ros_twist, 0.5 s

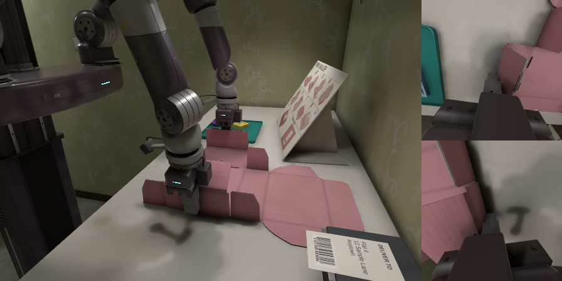R 469 -122 30, -2 17 -98, -1 -98 -17, 0. L 469 204 42, 0 -5 -100, 0 -100 5, 0. Base. Camera 647 -552 365, -27 89 -37, 96 28 -3

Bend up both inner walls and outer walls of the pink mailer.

right_twist: {linear: {x: 0.001, y: 0.018, z: -0.026}, angular: {x: -0.30, y: -0.01, z: 0.00}}
right_gripper: {position: 0.000}
left_twist: {linear: {x: -0.002, y: -0.029, z: 0.023}, angular: {x: -0.34, y: 0.00, z: 0.00}}
left_gripper: {position: 0.000}
cmd_vel: {linear: {x: 0.000, y: 0.000}, angular: {z: 0.000}}
